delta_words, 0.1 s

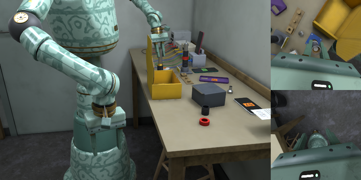R -97 453 621, -1 100 -2, -92 -1 -39, 66. L 138 375 1395, 15 94 -31, -90 0 -44, 24. Base. Camera 1346, -1 39 92, 100 3 0

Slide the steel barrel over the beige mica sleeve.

R right 0 L right 0 tipaway 0 open 18 B500500500
